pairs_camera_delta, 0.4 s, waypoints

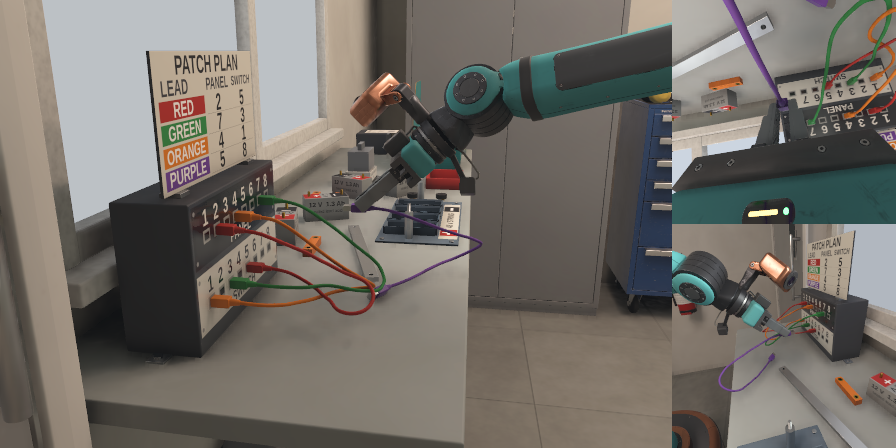R 44 -35 918, -73 63 27, -12 27 -96, 14. Camera 349, -2 -96 -27

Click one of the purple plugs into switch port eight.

position x=-83 y=+56 z=+13 rotation rx=+0.6 ry=+4.9 rz=+3.0 grip=-14
